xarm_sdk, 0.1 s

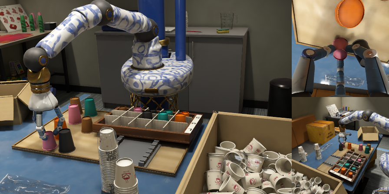R 630 -260 66, 0 0 -100, 45 89 0, 32, tips 0 -23 147, 20 11 146, -23 13 146. Base. Camera 1575 227 546, -93 -15 -34, -14 99 -4
arm.set_servo_cartesian([630.3, -259.7, 65.6, 179.9, 0.0, 153.0])
arm.set_gripper_position(189)
arm.move_thumb(0.0, -22.8, 146.7)
arm.move_index(19.5, 11.4, 146.3)
arm.move_middle(-22.5, 13.0, 146.1)
base.move(0.0, 0.0, 0.0)

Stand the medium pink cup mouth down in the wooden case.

arm.set_servo_cartesian([629.3, -257.8, 91.3, 179.9, 0.0, 153.0])
arm.set_gripper_position(96)
arm.move_thumb(0.0, -19.1, 144.8)
arm.move_index(15.0, 8.7, 144.8)
arm.move_middle(-17.8, 10.3, 144.6)
base.move(0.0, -0.1, 0.0)
